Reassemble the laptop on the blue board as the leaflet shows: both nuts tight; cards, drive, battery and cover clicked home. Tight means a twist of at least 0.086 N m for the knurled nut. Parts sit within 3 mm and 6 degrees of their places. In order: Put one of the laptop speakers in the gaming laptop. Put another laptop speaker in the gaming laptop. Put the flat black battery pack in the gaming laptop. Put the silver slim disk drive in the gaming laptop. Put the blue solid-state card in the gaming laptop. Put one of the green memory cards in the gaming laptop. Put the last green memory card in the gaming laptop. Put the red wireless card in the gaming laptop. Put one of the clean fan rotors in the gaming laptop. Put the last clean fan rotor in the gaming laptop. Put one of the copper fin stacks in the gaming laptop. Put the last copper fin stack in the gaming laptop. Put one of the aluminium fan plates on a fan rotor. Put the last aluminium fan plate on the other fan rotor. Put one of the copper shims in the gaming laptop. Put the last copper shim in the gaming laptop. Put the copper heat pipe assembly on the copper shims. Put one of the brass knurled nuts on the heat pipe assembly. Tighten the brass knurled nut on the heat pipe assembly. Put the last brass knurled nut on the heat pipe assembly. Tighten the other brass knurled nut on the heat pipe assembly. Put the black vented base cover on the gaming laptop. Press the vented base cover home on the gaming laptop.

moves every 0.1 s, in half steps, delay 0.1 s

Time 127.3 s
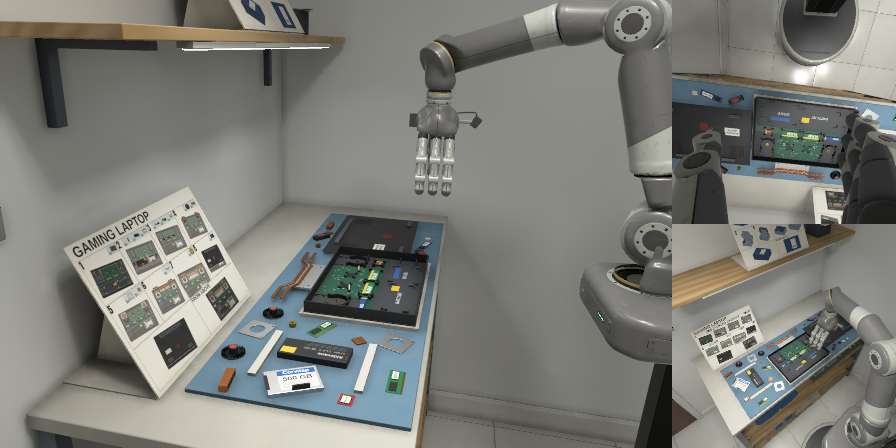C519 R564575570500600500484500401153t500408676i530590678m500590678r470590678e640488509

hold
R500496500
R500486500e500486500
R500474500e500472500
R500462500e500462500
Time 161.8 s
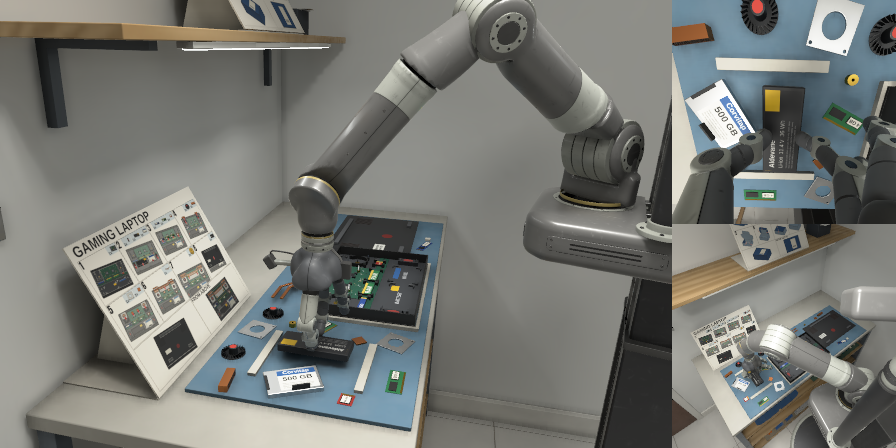C519 R496631480500600500526500597030t500472676i530606671m500526679r470606671e563489470

R500496500i500493504
Rr500496502
Rr500495502
hold
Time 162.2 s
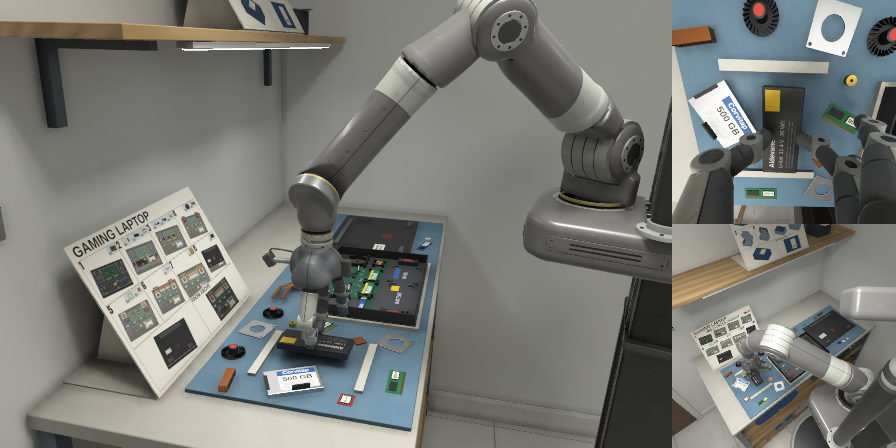C519 R496630480500600500526500597030t500472676i530598675m500526679r470599675e563489469

hold
R507474509500502500500i500499500r500497501
R516454520500510500500
R539460549498536501500
R562480578499560498500i500498501
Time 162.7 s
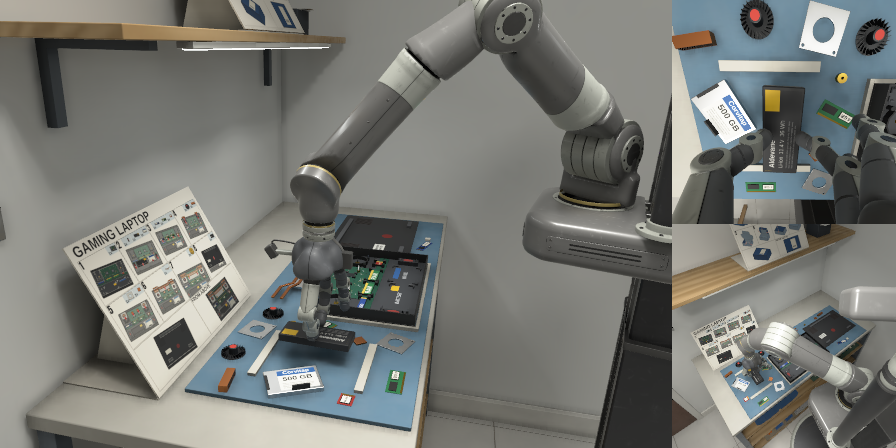C519 R499624483499600500533500595030t500472676i530596676m500526679r470595676e567483471

R573492595499572498500
R576498599500574500500
R579500600499574498500
R579500600501574498500
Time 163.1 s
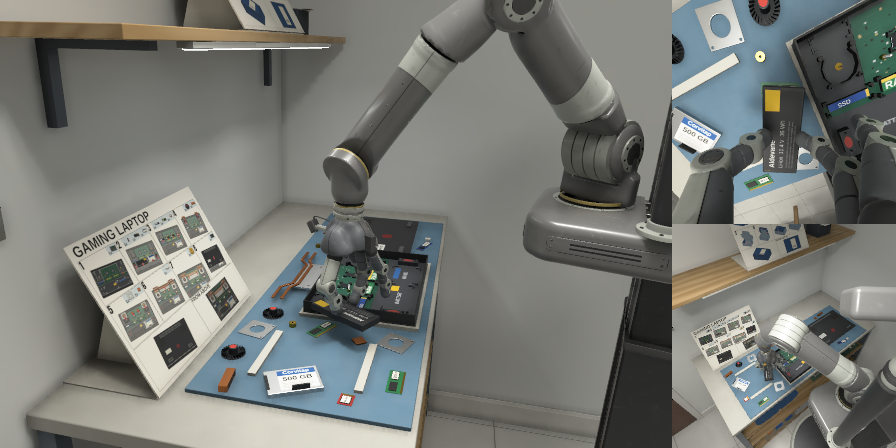C519 R515623504499600499577501563030t500472676i530595677m500526679r470595676e571476477

R577500601501574498500
R578500598501572498500
R575498595501570498500
R571500588499564498500
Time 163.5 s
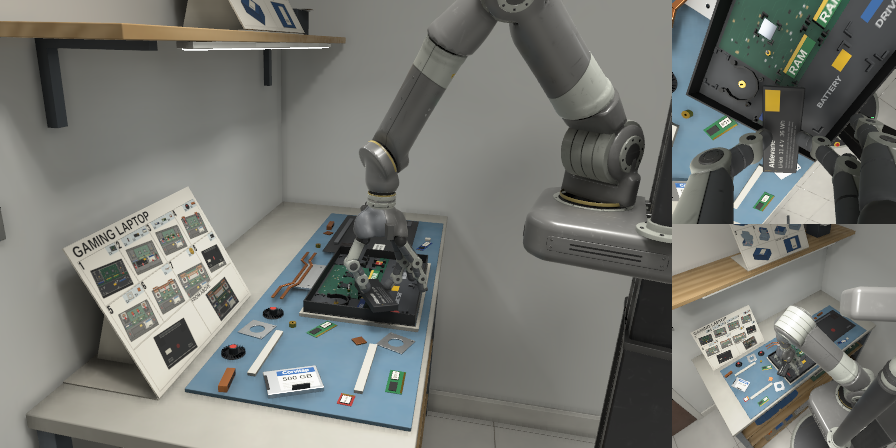C519 R533623526500600499599500512030t500472676i530595677m500526679r470595676e571474484

R555510567500550500500
R534518546502534499500
R517520522501518498500
R509518508
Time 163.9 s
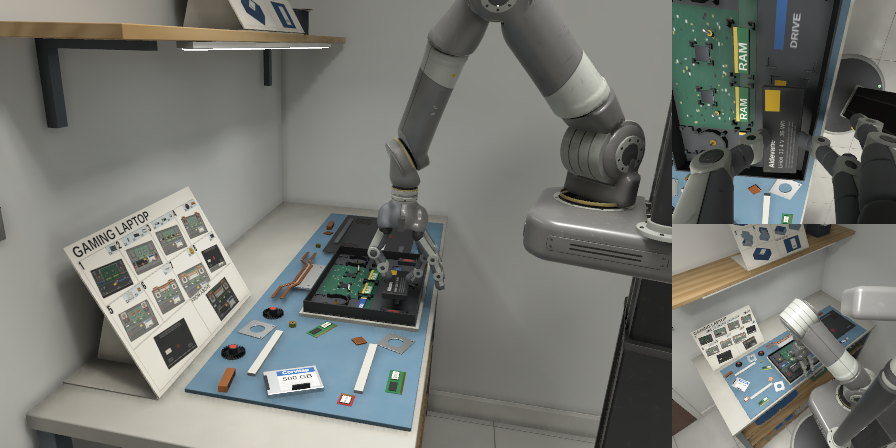C519 R544626539500600499597500477030t500472676i530595677m500526679r470595676e567475490

R502514501
R500508500
hold
R500500500
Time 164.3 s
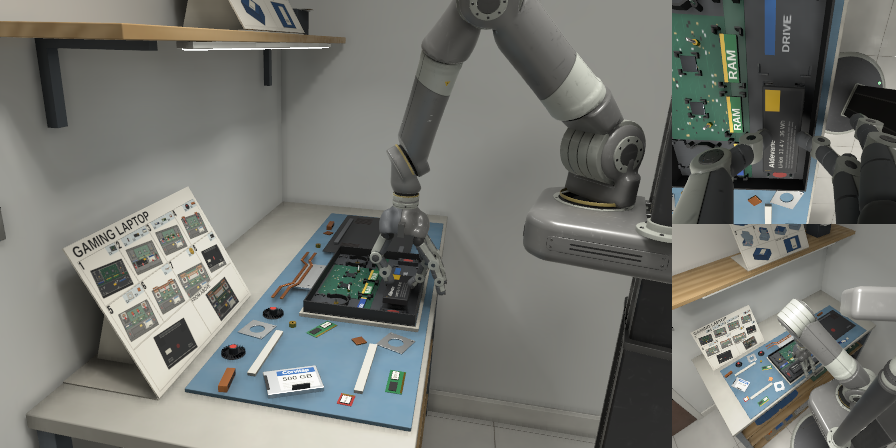C519 R544628539500600499597499476030t500472676i530595677m500526679r470595676e566477490

hold
hold
hold
R502500499502500501500
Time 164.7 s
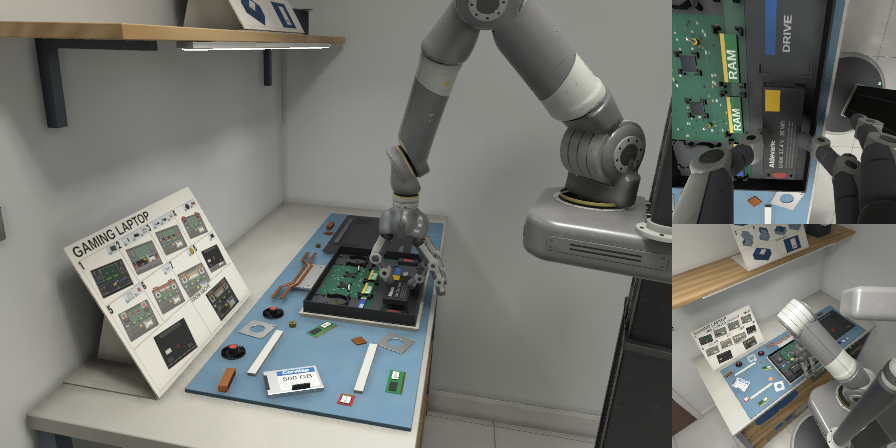C519 R544629539500600499597499476030t500472676i530595677m500526679r470595676e566477490

R502502499
R502508499
R501512502
R501512502
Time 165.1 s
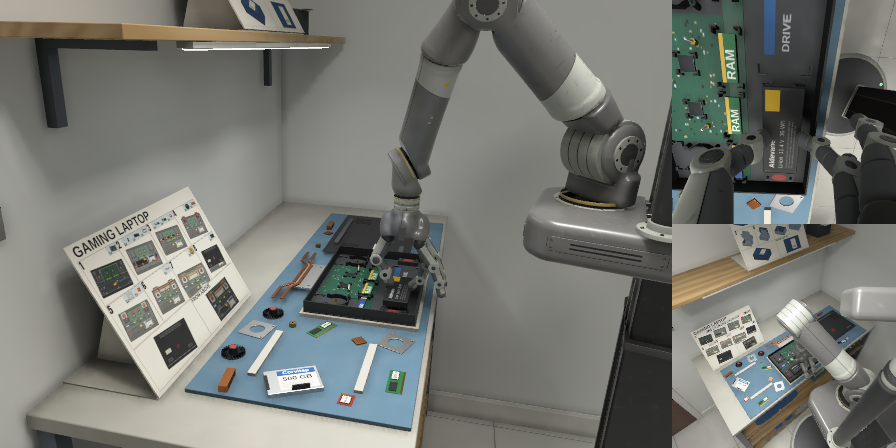C519 R544630539500600500597500476030t500472676i530595677m500526679r470595676e565478490

R500512500
hold
hold
hold
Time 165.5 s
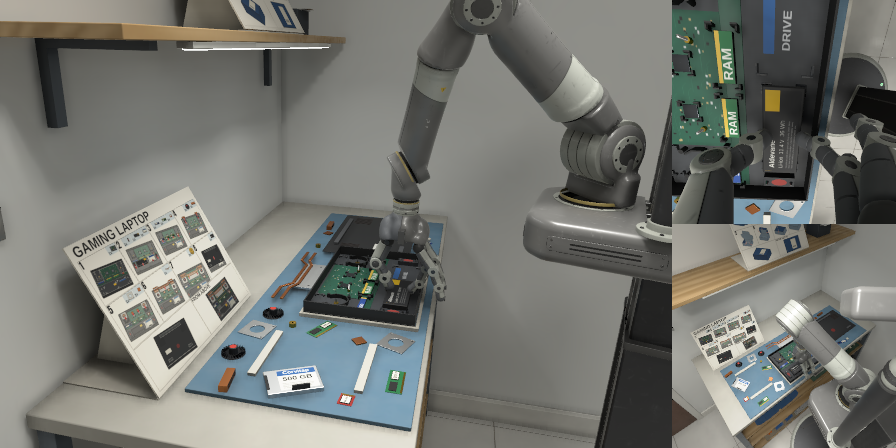C519 R544632539500600500597500476031t500472676i530595677m500526679r470595676e563479491

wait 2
R500508500
R500518500
R500526500
R500532500
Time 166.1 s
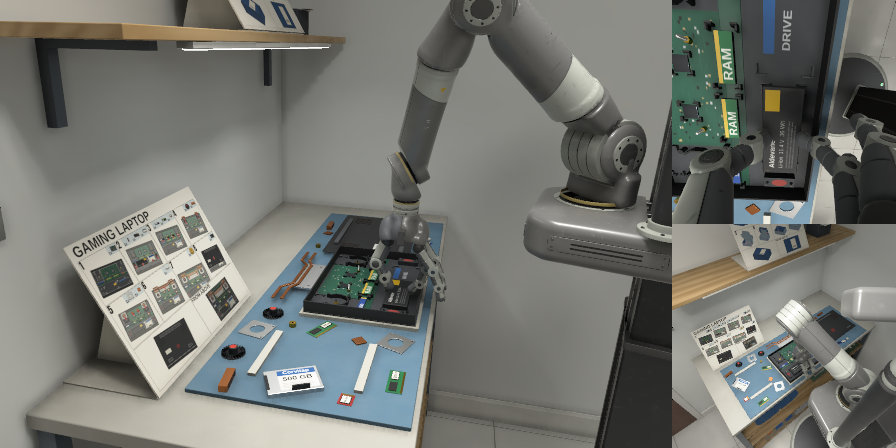C519 R544632539500600500597500476031t500472676i530595677m500526679r470595676e563479491

R500532500
R500530500
R500520500
R500510500
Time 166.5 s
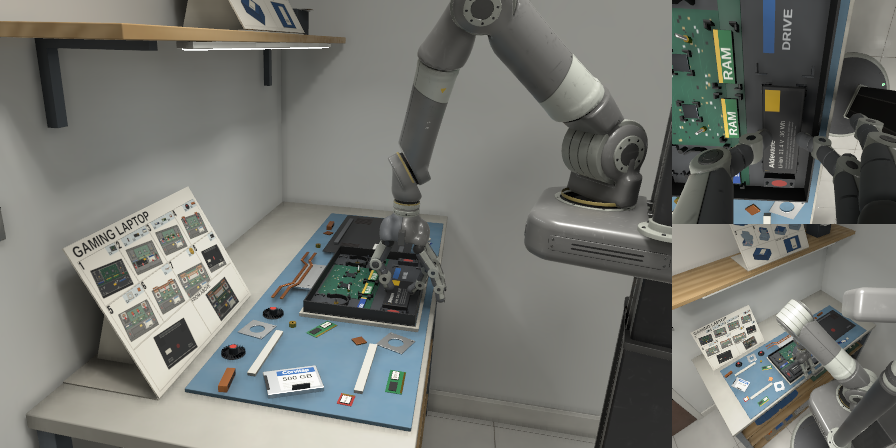C519 R544633539500600500597501476031t500472676i530595677m500526678r470595676e563479491

R502504499
R502500499
R500496500
R500494500
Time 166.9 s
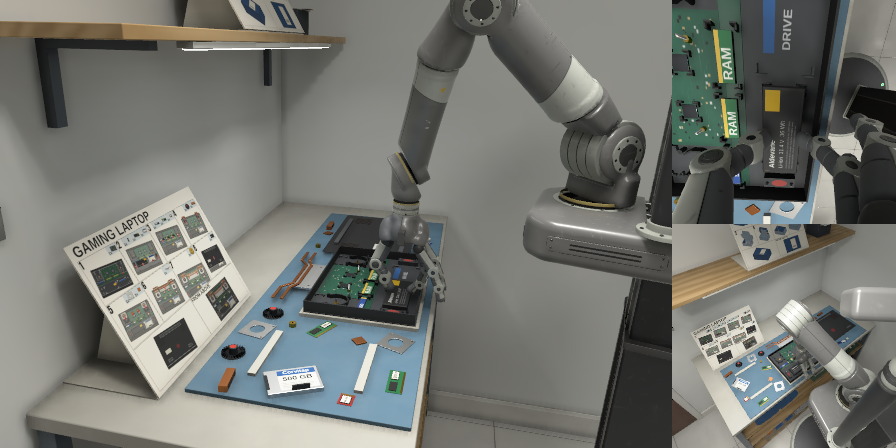C519 R544632539500600500597500476031t500472676i530595677m500526679r470595676e563479491

hold
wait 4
Rt500542478i500503498m500441461r500503499
Rt500525489i500514492m500462481r500513493
Rt500503498i500520489m500492496r500521488
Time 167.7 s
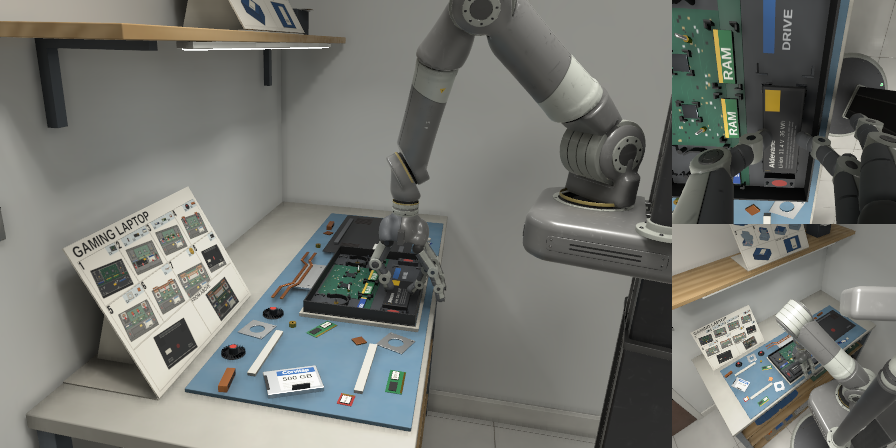C519 R544632539500600500597500476031t500472676i530598675m500526679r470598675e563479491

Rt500495499i500522487m500504499r500526483
Rt500494499i500517488m500505499
Rt500494500i500508493m500506500r500511491
Rt500497500i500505496m500504500
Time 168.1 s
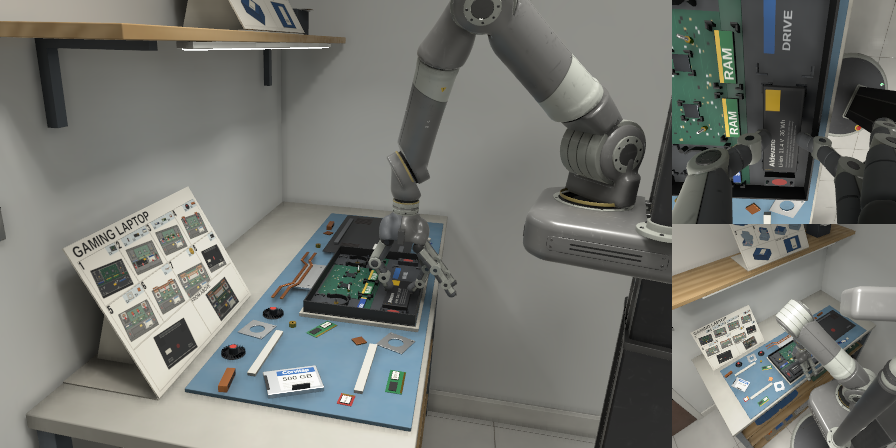C519 R544632539500600500597500476037t500469675i530619662m500529678r470622659e564478491

Ri500504496m500501500
R502494501
R502482501
R502476499
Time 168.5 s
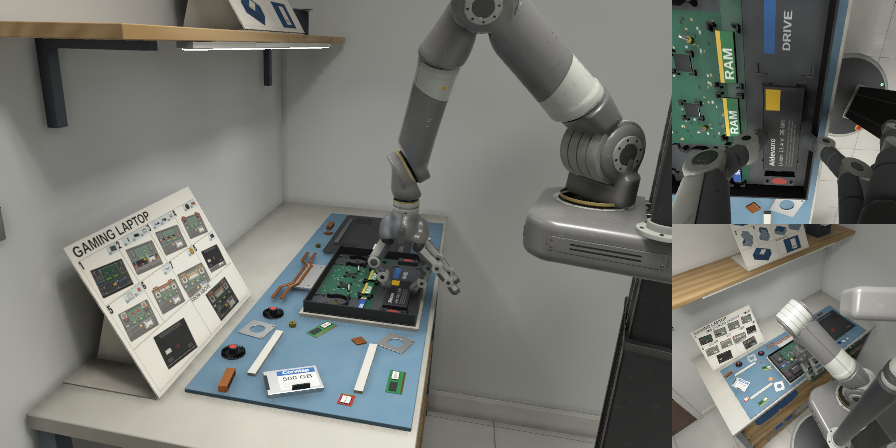C519 R544631539500600500597500476041t500467675i530624658m500531678r470624657e565477490

R499482498
R498488501
R500492500
R500494500
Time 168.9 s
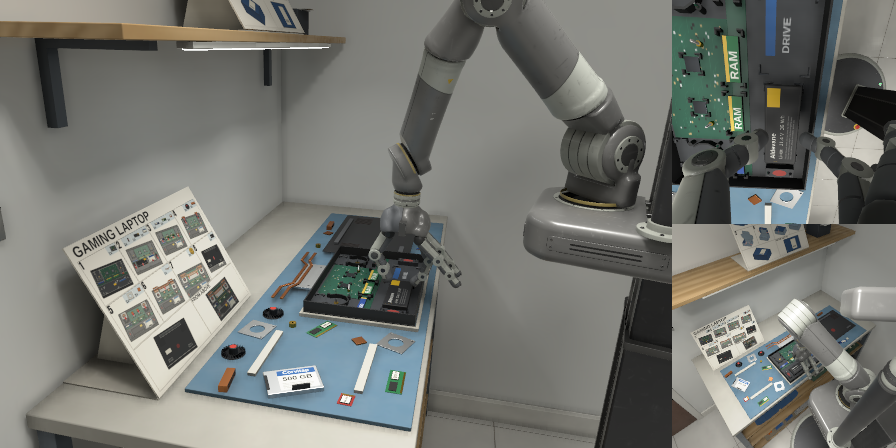C519 R544627539500600500597500476041t500467675i530624657m500531678r470625657e567475489

hold
hold
hold
hold
hold
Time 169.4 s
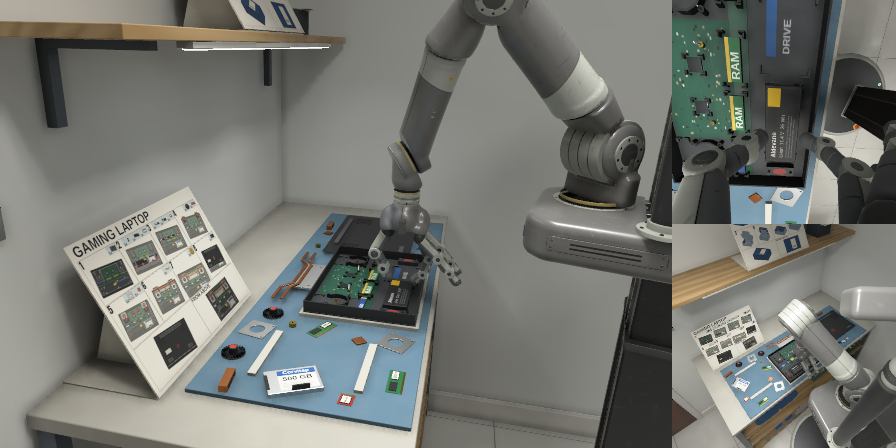C519 R544626539500600500597500476041t500467675i530624657m500531678r470625657e568475489

R488498481500496500500t500491500m500509500
R473498456500492500500t500482500m500518500
R455498430500488500500t500479500m500521500
R442500413500486500500
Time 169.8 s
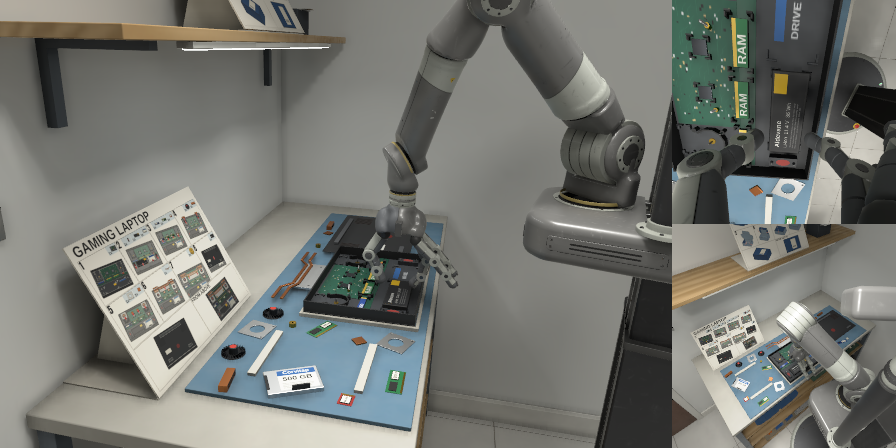C519 R538626530500600500598500482068t500454676i530624657m500545678r470625657e569476483

R437500406500484500500
R436500402500482500500
R434500400500482500500
R434500400500484500500
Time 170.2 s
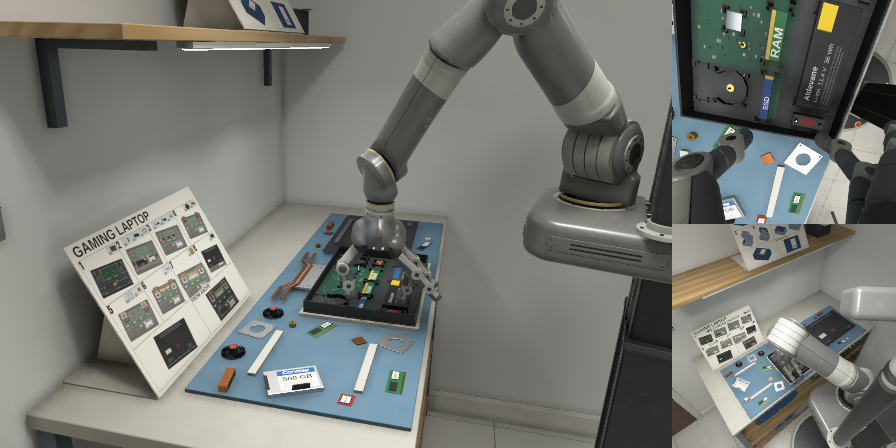C519 R524626509500600501600500495084t500446675i530624657m500553678r470625657e572481468

R434500400501484502500
R434500400499482502500
R436500400498482501500
R436500402498484501500
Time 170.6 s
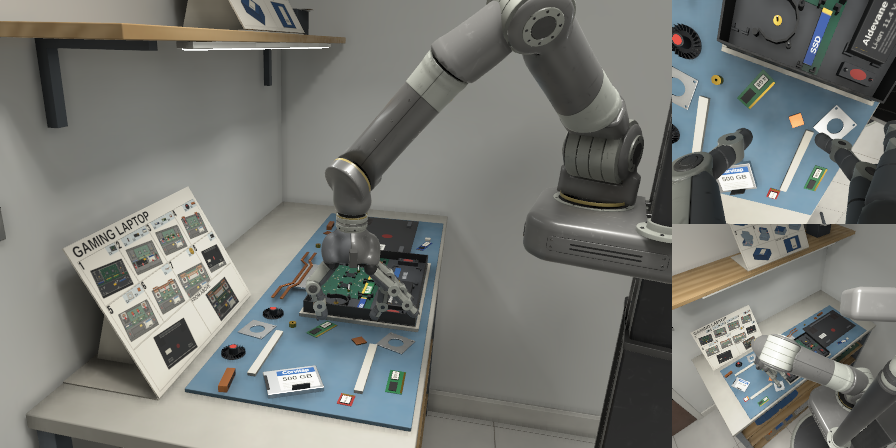C519 R509626487500600501600499508084t500445675i530624657m500553678r470625657e573488457

R434500402499484502500
R434500402499484502500
R439502409498484501500
R445506418498484501500
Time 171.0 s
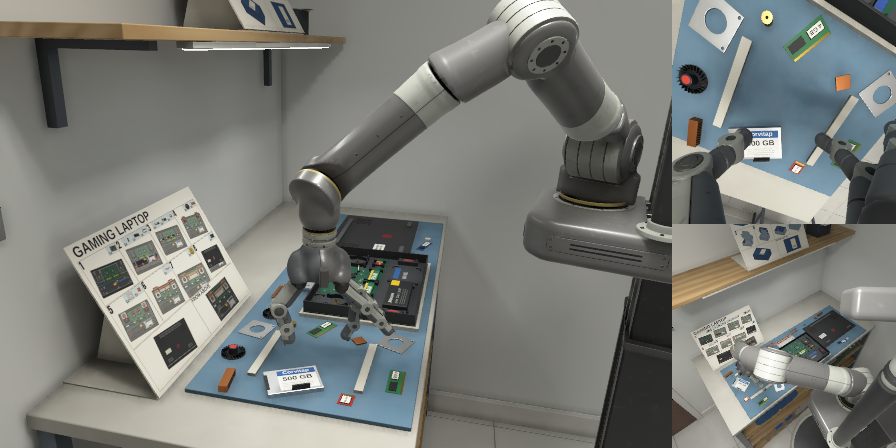C519 R494626466500600501598499520084t500445675i530624657m500553678r470625657e571497451

R463516442499490502500
R478526467499494502500
R489524484
R497518497
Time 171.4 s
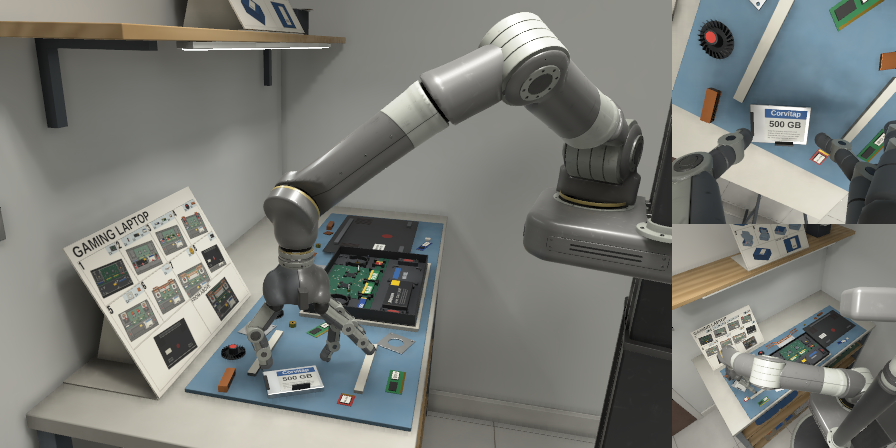C519 R488631457500600501597500526084t500445675i530624657m500553678r470625657e568504448

R500512500
R500508500
R500504500
R501502502
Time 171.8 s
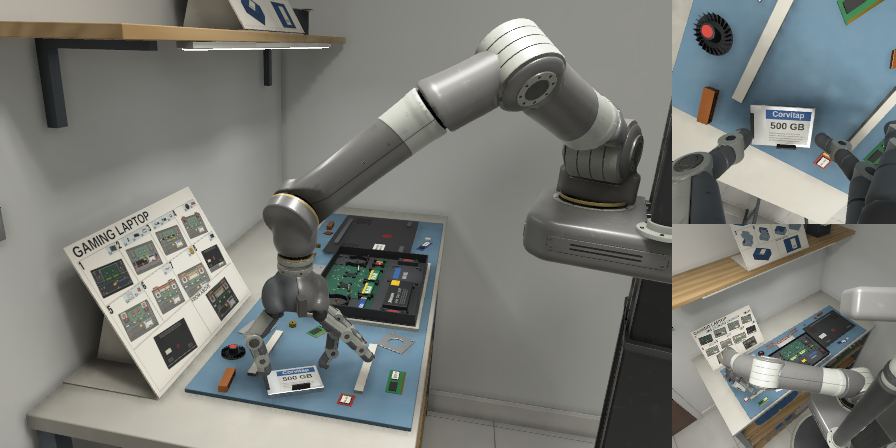C519 R488633457500600500597500525084t500445675i530624657m500553678r470625657e567505448

hold
hold
hold
R500474500
R500456500
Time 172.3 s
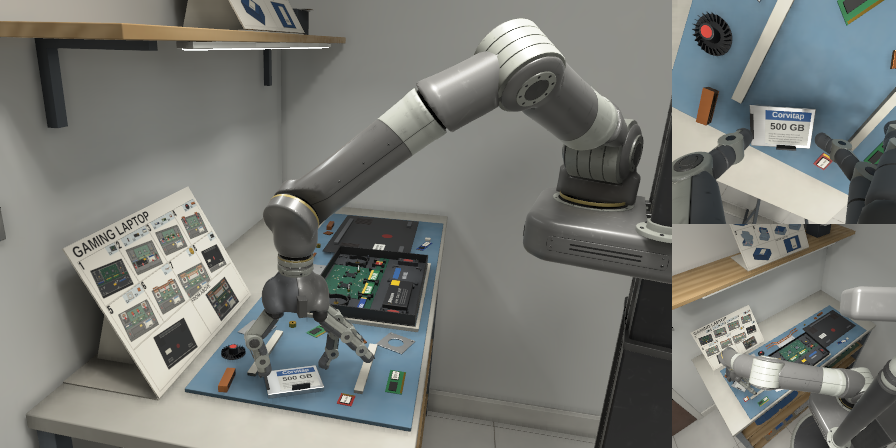C519 R488632457500600500597500526084t500445675i530624657m500553678r470625657e568504448

R499476502
R498512507
R497526505499502498500
R499522502
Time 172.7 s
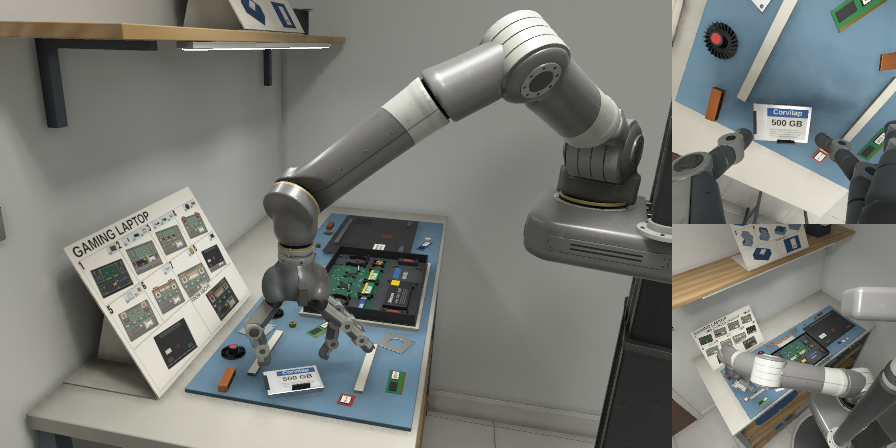C519 R487630457500600500597500525084t500445675i530624657m500553678r470625657e567504449

R502512499
R502508499
hold
hold
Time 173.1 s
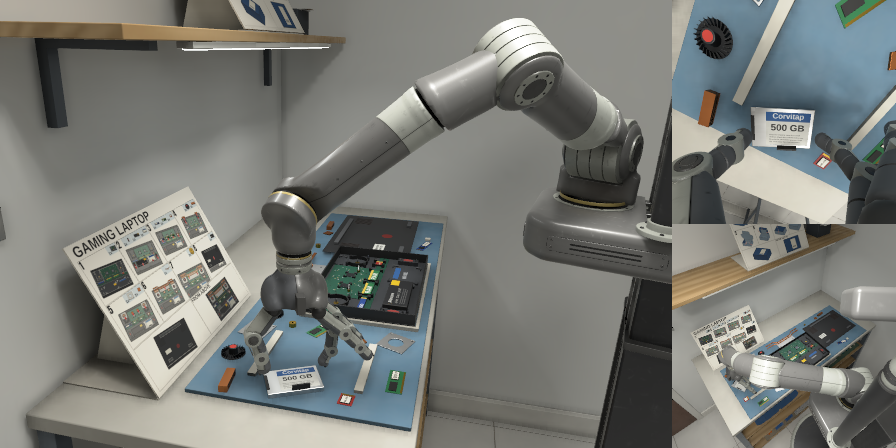C519 R487633457500600500597500525084t500445675i530624657m500553678r470625657e567505449

hold
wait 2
R499502498
R499504498502500501500
R499506498
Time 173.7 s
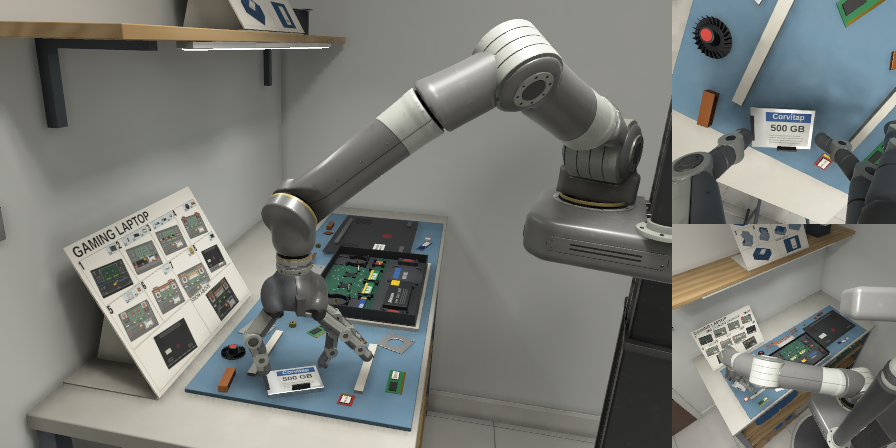C519 R487633457500600500597500525084t500445675i530624657m500553678r470625657e567506448

R499508498
R500516500
R501524502
R501516502
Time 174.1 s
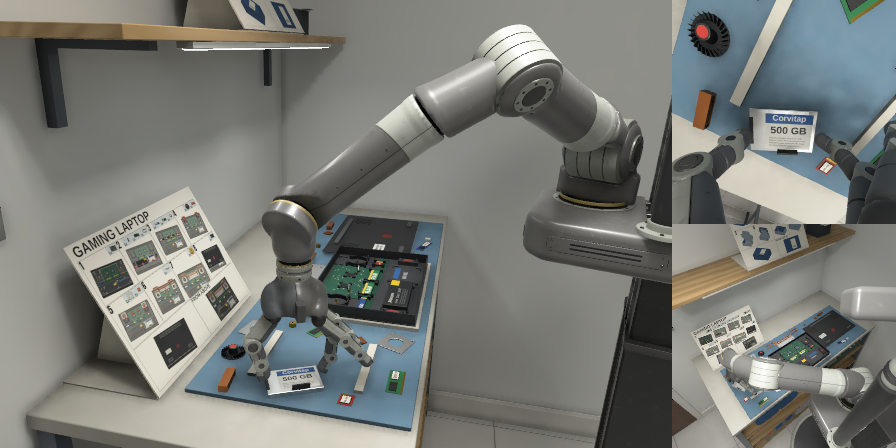C519 R487637457500600501597500525084t500445675i530624657m500553678r470625657e566508448

R500504500
hold
R500500500
Rt500505500m500496500
Rm500495500
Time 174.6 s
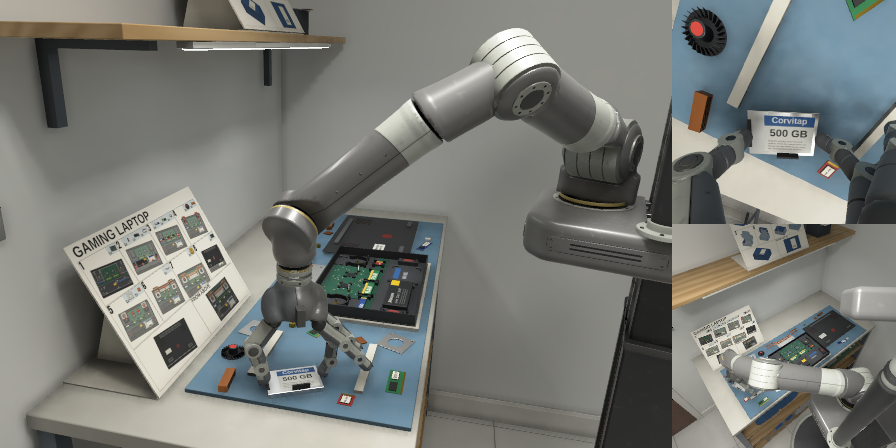C519 R487637457500600501597500525084t500446675i530624657m500552678r470625657e566508448

Rt500506500
Rt500505500m500495500
Rt500505500m500495500
Rt500505500m500495500
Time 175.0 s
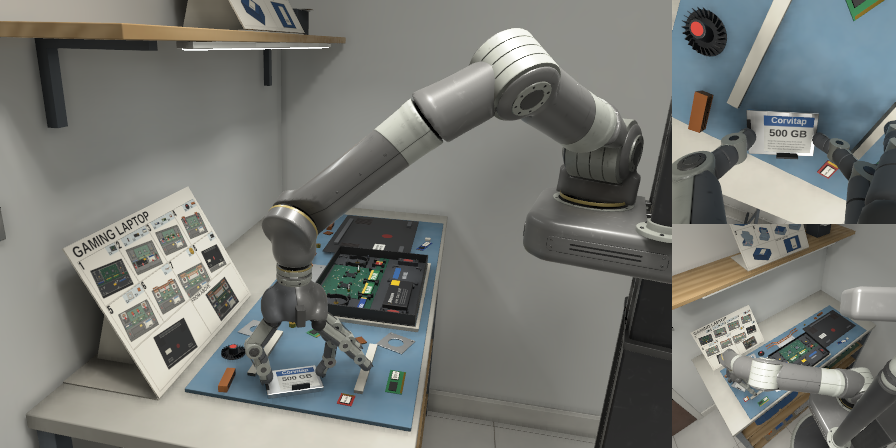C519 R487637457500600501597500525073t500452675i530624657m500548678r470625657e566508448

Rt500505500m500495500
Rt500500501m500495500
hold
Rt500499500m500495500
Rt500509499i500499501m500487499r500499501
Rt500528494i500495505m500460489r500495505
Rt500544485i500493506m500439473r500493506
Rt500549482i500493506m500432467r500493506
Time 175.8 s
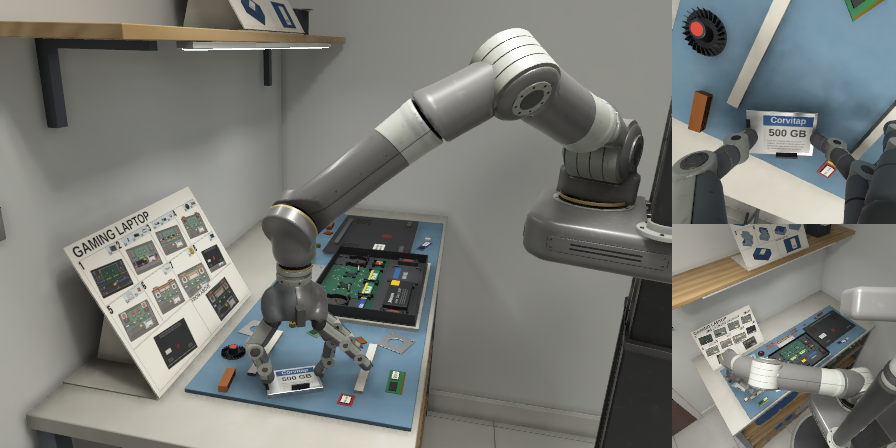C519 R487637457500600501597500525071t500452676i530623659m500546678r470623659e566508448

R500500500i500492506r500492506
R500488500i500492506r500492506
R500476500i500492506r500492506
R500474500i500492505r500492505
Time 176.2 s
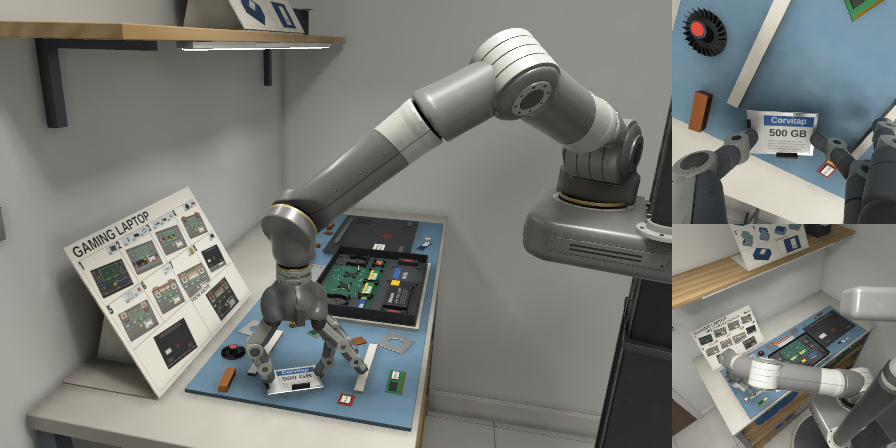C519 R487635457500600501597500525070t500453676i530613666m500546678r470613666e567507448

R501480502i500492505r500492505
R501488502i500493504r500492505
R500492500i500493504r500492504
hold
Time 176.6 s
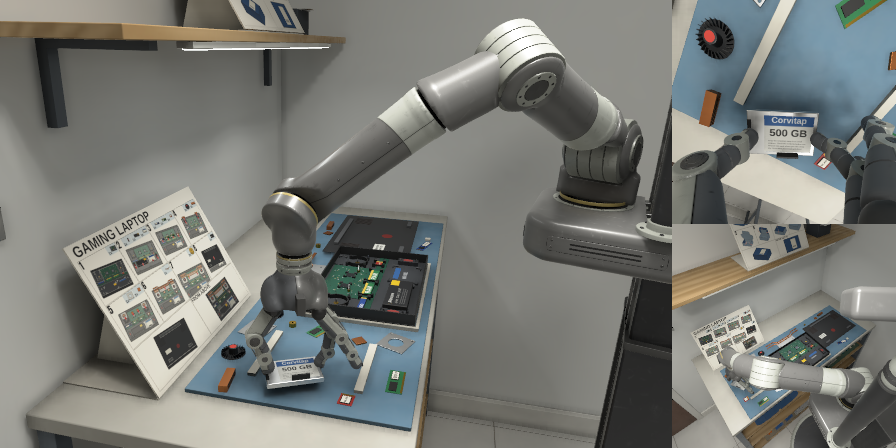C519 R487632457500600501597500525070t500453676i530604672m500547678r470604672e567505448

Ri500495502r500496502
Ri500496502r500495502
hold
Ri500496502
hold
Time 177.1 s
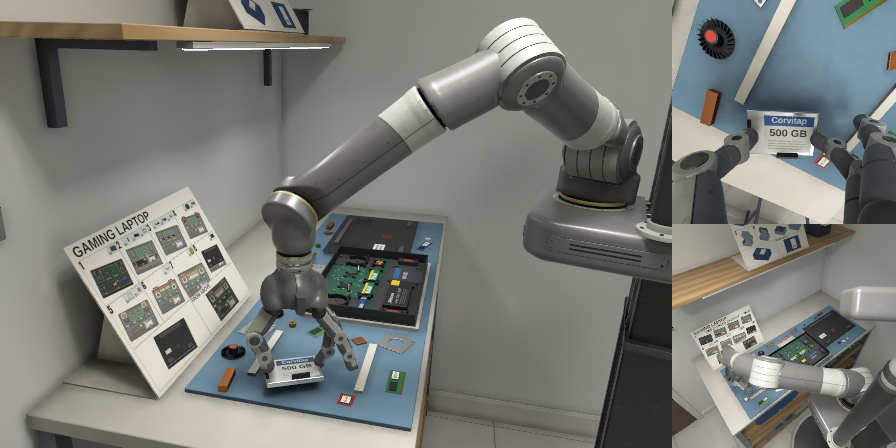C519 R487632457500600501597500525070t500453676i530595676m500547678r470595676e568505448

hold
Ri500517490r500515492
Ri500525484r500525485
Ri500524484r500524484
Ri500518486r500519485
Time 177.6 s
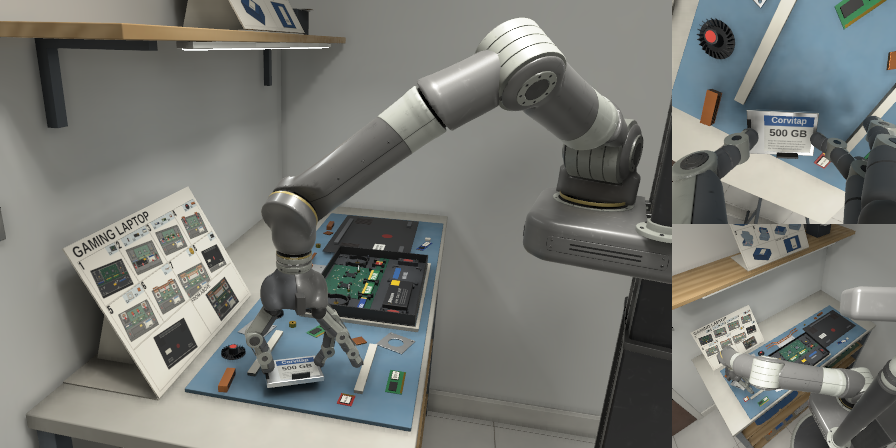C519 R487632457500600501597500525070t500453676i530616664m500547678r470616664e568505448

hold
Ri500506495
hold
hold
hold
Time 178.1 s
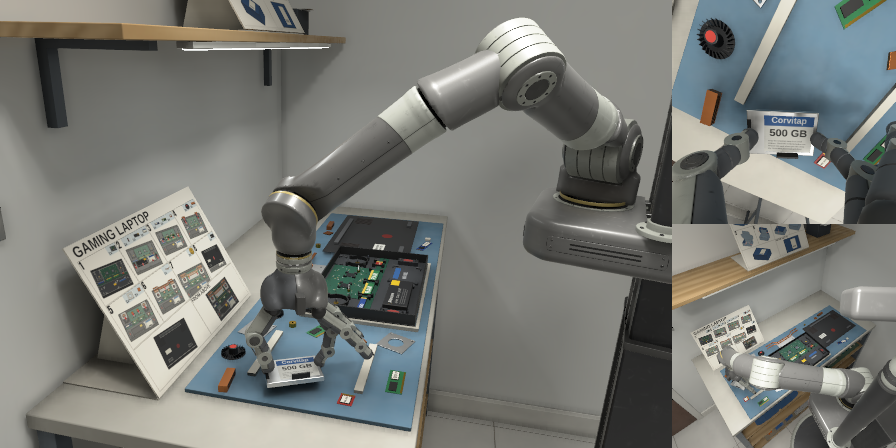C519 R487632457500600501597500525070t500453676i530626655m500547678r470626655e568505448

R505474509500498500500
R513454523500496500500
R531460558498486501500
R547480591500474500500
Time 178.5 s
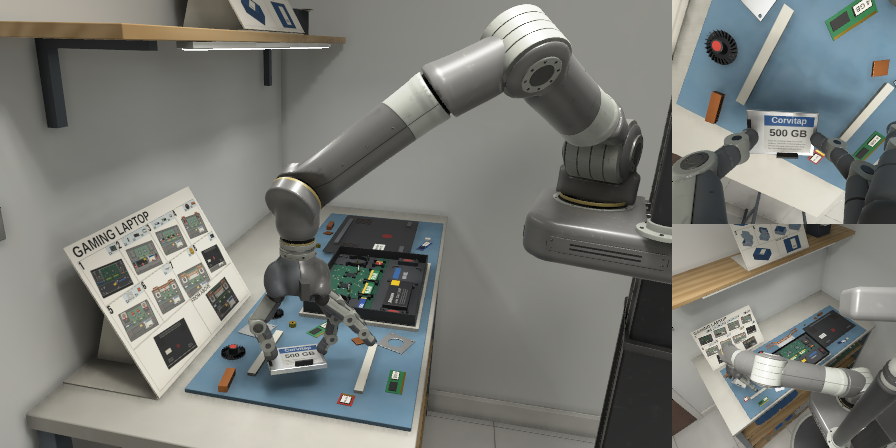C519 R491625463499600500595501530070t500453676i530626655m500547678r470626655e570497451

R554492609500470500500
R559498610499470498500
R559500612501472498500
R559500612502472499500
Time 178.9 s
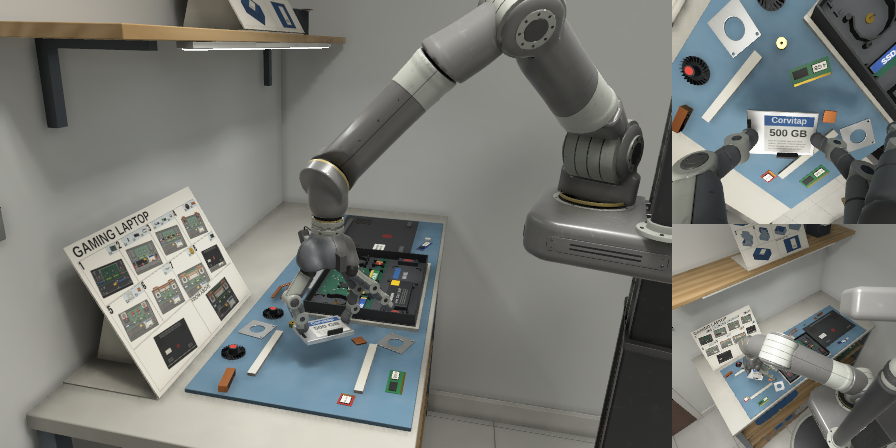C519 R504624487499600500586501551070t500453676i530626655m500547678r470626655e570485465

R559500612500472500500
R559500612499472498500
R559500612501472498500
R559500612501470498500
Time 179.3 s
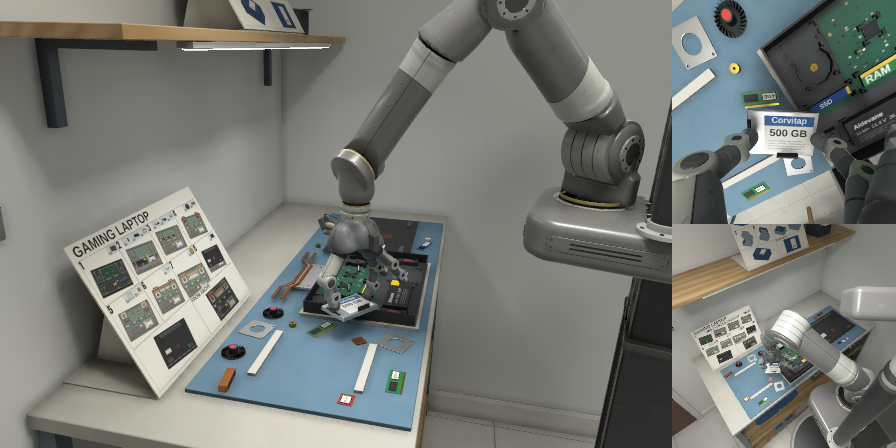C519 R517624512499600500573501569070t500453676i530626655m500547678r470626655e569476482

R559500610501470498500
R557500613502472499500
R559500612500472500500
R559500610499472498500
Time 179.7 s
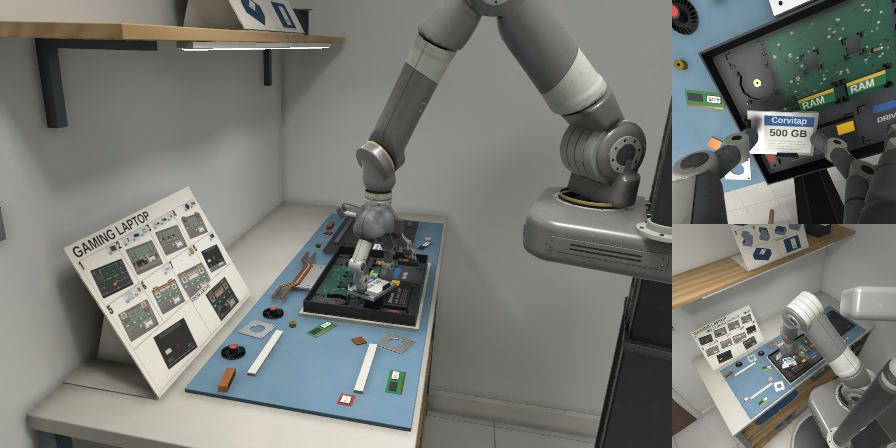C519 R531625536499600500555500584070t500453676i530626655m500547678r470626655e570471502

R557498613502472499500
R559500612502472499500
R558500606499472498500
R554500599499474498500
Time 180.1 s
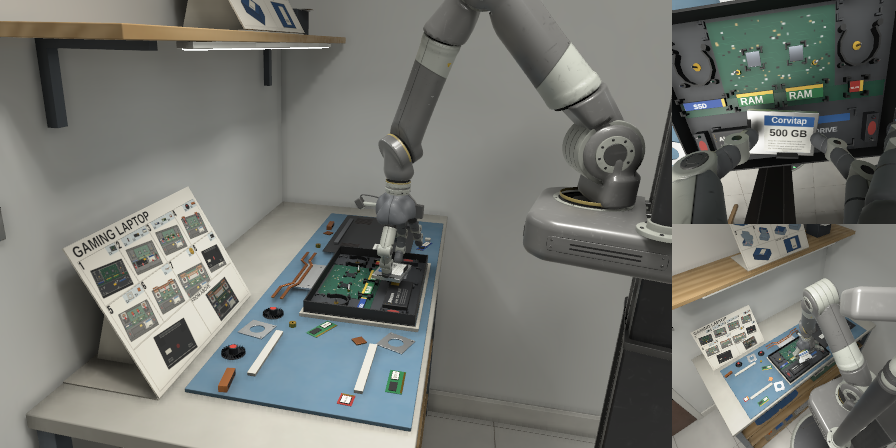C519 R544625561500600500535500594070t500453676i530626655m500547678r470626655e573469522

R539508576500480500500
R527516550502486499500
R514520525
R505520509
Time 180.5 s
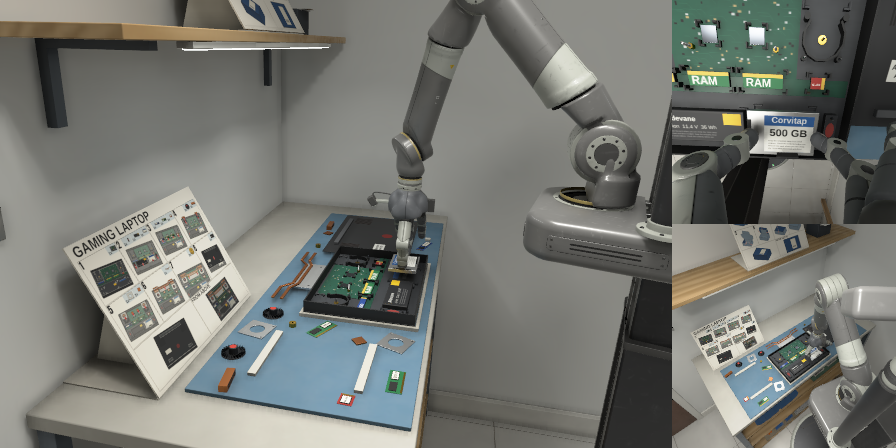C519 R551628573500600500524500597070t500453676i530626655m500547678r470626655e574471533

R501514502500500500500
R501508502
hold
hold
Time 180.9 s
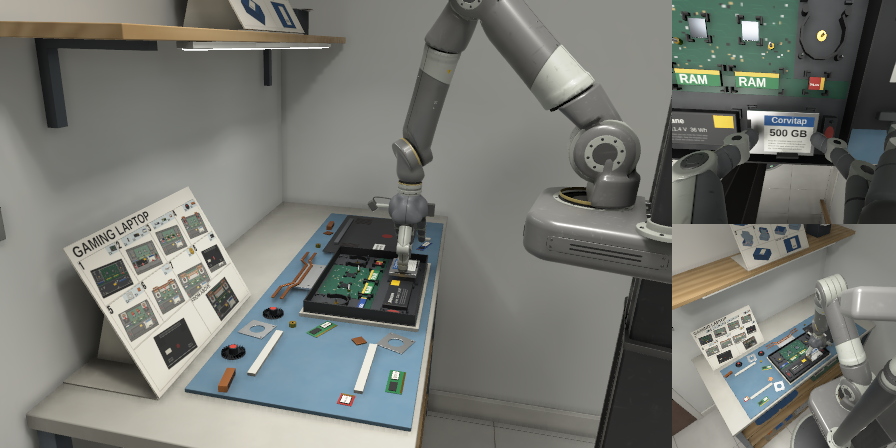C519 R551630574500600500524500597070t500453676i530626655m500547678r470626655e573473535

R499500498
hold
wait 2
R501500498
R503502495
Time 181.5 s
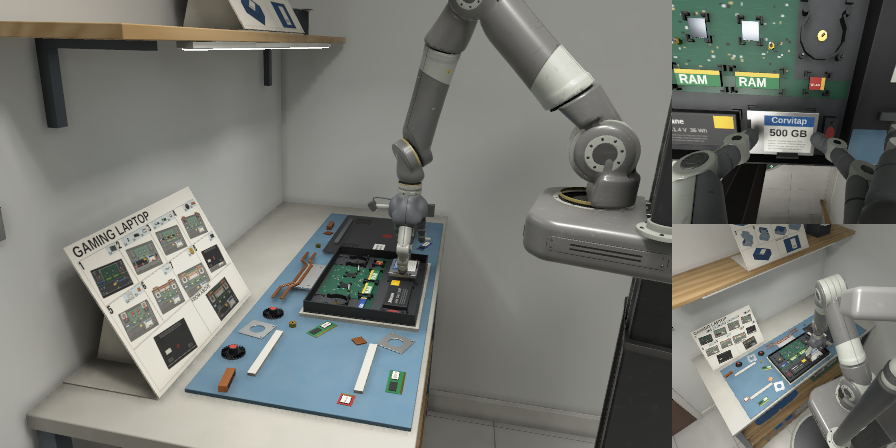C519 R551630573500600500524500597070t500453676i530626655m500547678r470626655e573473535

R503506495
R501512498
R500514500499500502500
R501512502
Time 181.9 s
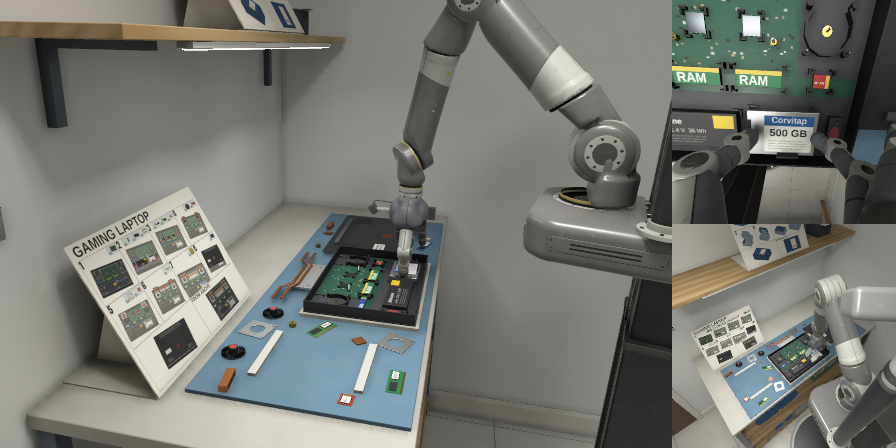C519 R551633572500600500524500597070t500453676i530626655m500547678r470626655e572474536

R501508502500500500500
hold
hold
hold
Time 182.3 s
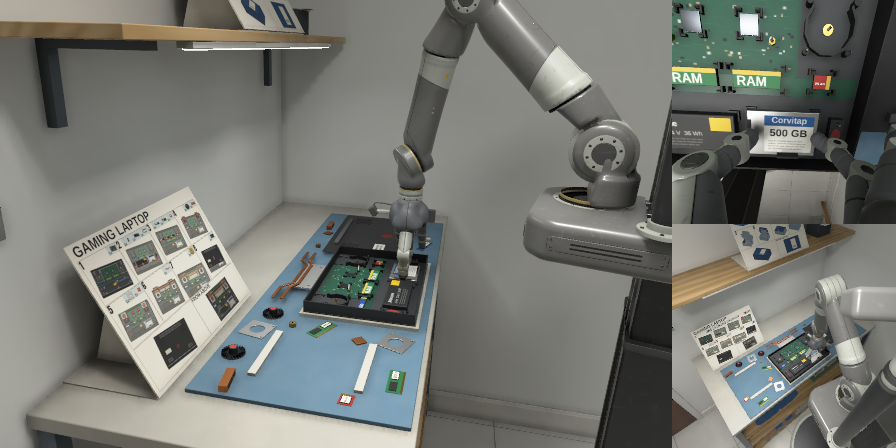C519 R551634573500600500524500597070t500453676i530626655m500547678r470626655e572475537

hold
R500510500
R500518500
R500526500
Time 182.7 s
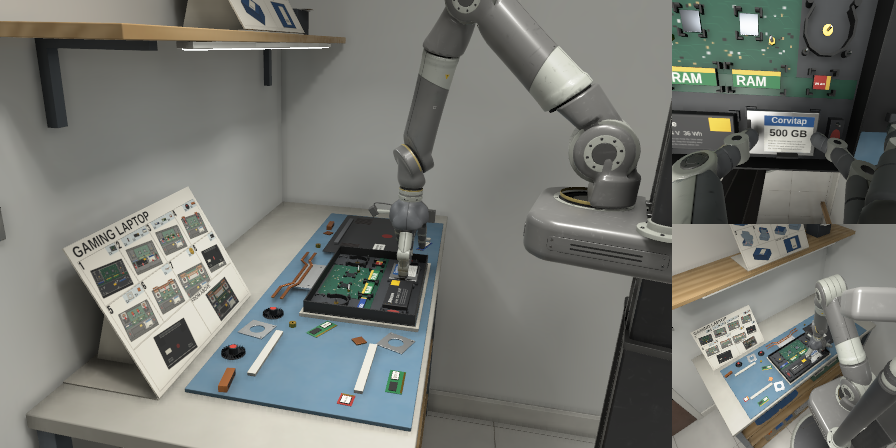C519 R551634573499600501524500597070t500453676i530626655m500547678r470626655e572475537

R500532500
hold
hold
R500520500
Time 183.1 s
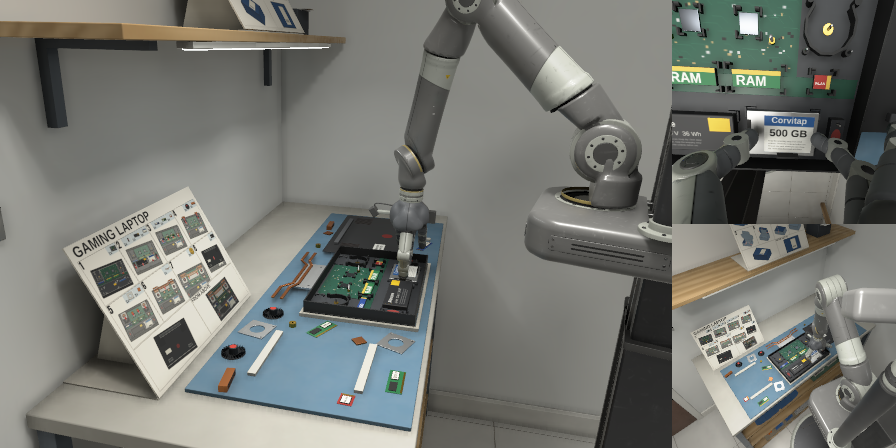C519 R551634573499600501524499597071t500453676i530626655m500547678r470626655e571475537

R500512500
R500504500
R500500500
R500498500
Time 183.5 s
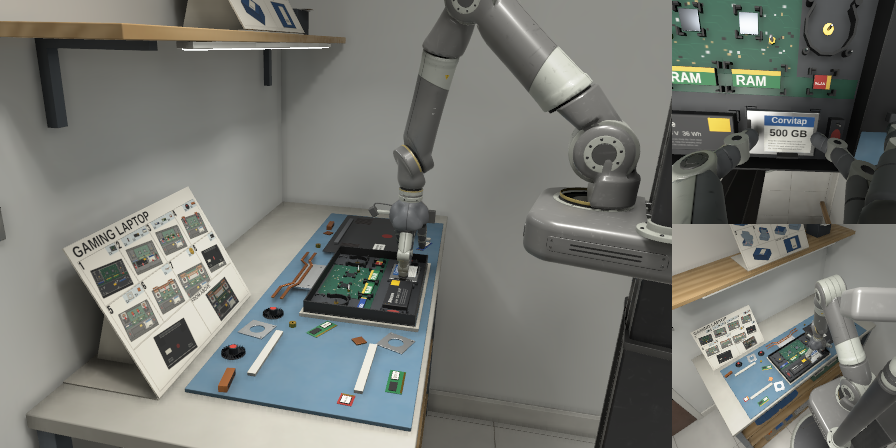C519 R551634573500600501524499597070t500453676i530626655m500547678r470626655e572475536

R500494500
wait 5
Rt500526494m500461489
Rt500499500m500499500
Rt500498500m500502500
Rt500497500m500503500
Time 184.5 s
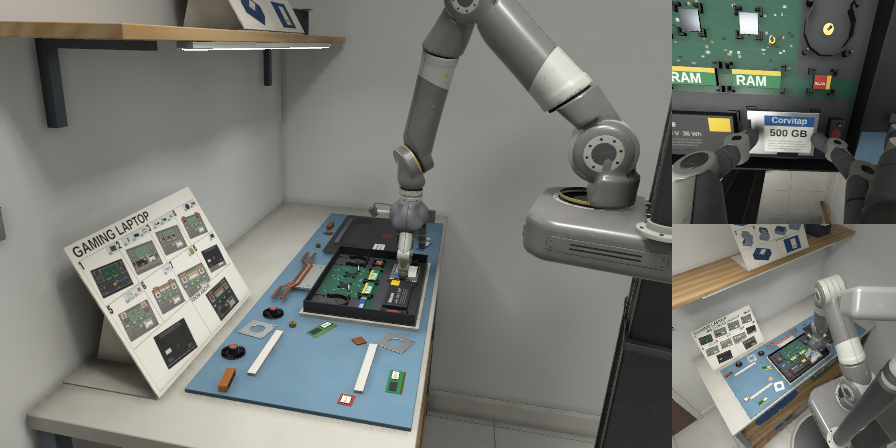C519 R551634573500600501524499597071t500453676i530626655m500547678r470626655e572474536

R500498500t500495500m500505500
Rt500494500i500499501m500504500r500500501
Rr500499501
hold
